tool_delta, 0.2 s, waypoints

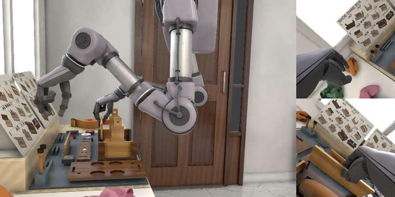R -213 270 1392, -18 98 -3, -96 -18 -22, 2, tips 15 37 124, 21 54 124, 5 53 124, -12 43 56, -28 40 51. L -265 145 853, 0 100 0, 100 0 -10, 21, tips 15 -29 124, 22 -65 125, 5 -65 125, -11 -40 66, -27 -38 59. Base. Camera 438, 0 12 99, 100 -2 0

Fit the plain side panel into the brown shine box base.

R500503504506501500498t506538480i498482491m500481489r500500500l500500500 L500500500500500500501t500500500i500500500m500500500r500500500l500500500 B500500500
